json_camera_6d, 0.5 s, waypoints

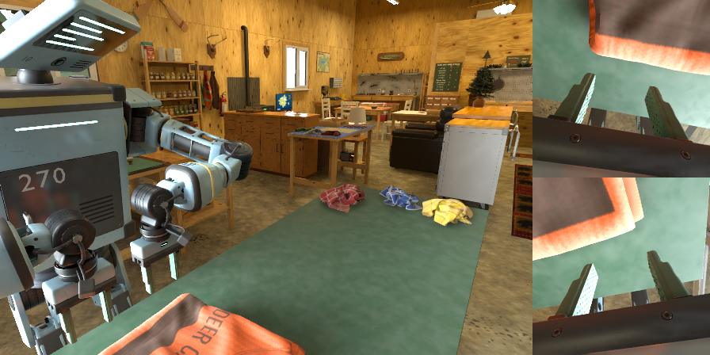R -354 297 631, 2 96 29, -61 24 -75, 59. L -251 251 765, 1 96 29, -61 24 -75, 60. Base. Camera 1374, -2 -96 -29
{"right": {"position": [-0.354, 0.297, 0.631], "rotation": [0.791, 0.163, -0.590, -0.612, 0.239, -0.754], "gripper": 0.059}, "left": {"position": [-0.251, 0.251, 0.765], "rotation": [0.790, 0.170, -0.589, -0.613, 0.241, -0.752], "gripper": 0.060}, "base": [0.000, 0.000, 0.000]}

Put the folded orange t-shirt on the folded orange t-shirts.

{"right": {"position": [-0.353, 0.366, 0.671], "rotation": [0.791, 0.162, -0.590, -0.612, 0.240, -0.754], "gripper": 0.059}, "left": {"position": [-0.262, 0.327, 0.797], "rotation": [0.790, 0.169, -0.590, -0.613, 0.240, -0.752], "gripper": 0.060}, "base": [0.000, 0.000, 0.000]}
